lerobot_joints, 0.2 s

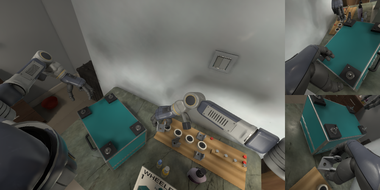R joints 17 67 -89 72 97 -59 -55, 453 59 185, 0 -1 -100, -20 98 -1, 35, tips 14 20 124, 23 71 125, 6 71 125, -10 43 56, -22 42 51. L joints 76 81 -87 48 119 -97 -82, 406 496 273, -23 -13 -97, -51 86 0, 72, tips 15 -3 125, 24 -90 125, 7 -90 125, -10 -40 66, -22 -39 59. Torso joints 670. Base. Camera 108 31 780, 63 24 -74, 36 -93 0
{"right_j1.pos": 16.8, "right_j2.pos": 66.5, "right_j3.pos": -89.4, "right_j4.pos": 72.3, "right_j5.pos": 96.6, "right_j6.pos": -59.2, "right_j7.pos": -54.7, "right_grip.pos": 37, "right_thumb_x.pos": 14.4, "right_thumb_y.pos": 20.2, "right_thumb_z.pos": 124.3, "right_index_x.pos": 23.2, "right_index_y.pos": 70.5, "right_index_z.pos": 125.0, "right_middle_x.pos": 5.5, "right_middle_y.pos": 70.8, "right_middle_z.pos": 125.3, "right_ring_x.pos": -9.9, "right_ring_y.pos": 43.1, "right_ring_z.pos": 55.7, "right_little_x.pos": -21.8, "right_little_y.pos": 41.7, "right_little_z.pos": 51.2, "left_j1.pos": 76.2, "left_j2.pos": 80.7, "left_j3.pos": -87.2, "left_j4.pos": 47.9, "left_j5.pos": 118.9, "left_j6.pos": -97.1, "left_j7.pos": -81.5, "left_grip.pos": 75, "left_thumb_x.pos": 14.7, "left_thumb_y.pos": -3.0, "left_thumb_z.pos": 124.5, "left_index_x.pos": 23.9, "left_index_y.pos": -90.0, "left_index_z.pos": 125.5, "left_middle_x.pos": 6.6, "left_middle_y.pos": -89.9, "left_middle_z.pos": 125.1, "left_ring_x.pos": -10.0, "left_ring_y.pos": -40.5, "left_ring_z.pos": 65.8, "left_little_x.pos": -21.8, "left_little_y.pos": -38.9, "left_little_z.pos": 59.4, "t1.pos": 670.0, "forward.pos": 0.0, "left.pos": 0.0, "turn_left.pos": 0.0}

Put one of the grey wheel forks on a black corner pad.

{"right_j1.pos": 9.7, "right_j2.pos": 70.7, "right_j3.pos": -86.0, "right_j4.pos": 70.6, "right_j5.pos": 100.4, "right_j6.pos": -64.7, "right_j7.pos": -56.6, "right_grip.pos": 21, "right_thumb_x.pos": 16.1, "right_thumb_y.pos": 45.4, "right_thumb_z.pos": 118.0, "right_index_x.pos": 22.2, "right_index_y.pos": 58.2, "right_index_z.pos": 121.9, "right_middle_x.pos": 5.9, "right_middle_y.pos": 59.4, "right_middle_z.pos": 120.8, "right_ring_x.pos": -10.0, "right_ring_y.pos": 43.4, "right_ring_z.pos": 55.5, "right_little_x.pos": -21.4, "right_little_y.pos": 41.7, "right_little_z.pos": 51.2, "left_j1.pos": 76.2, "left_j2.pos": 80.6, "left_j3.pos": -87.2, "left_j4.pos": 48.0, "left_j5.pos": 118.9, "left_j6.pos": -97.0, "left_j7.pos": -81.6, "left_grip.pos": 75, "left_thumb_x.pos": 14.7, "left_thumb_y.pos": -2.5, "left_thumb_z.pos": 124.5, "left_index_x.pos": 23.9, "left_index_y.pos": -90.2, "left_index_z.pos": 125.4, "left_middle_x.pos": 6.5, "left_middle_y.pos": -90.1, "left_middle_z.pos": 125.1, "left_ring_x.pos": -10.0, "left_ring_y.pos": -40.6, "left_ring_z.pos": 65.7, "left_little_x.pos": -21.4, "left_little_y.pos": -39.4, "left_little_z.pos": 59.0, "t1.pos": 670.5, "forward.pos": 0.0, "left.pos": 0.0, "turn_left.pos": 0.0}
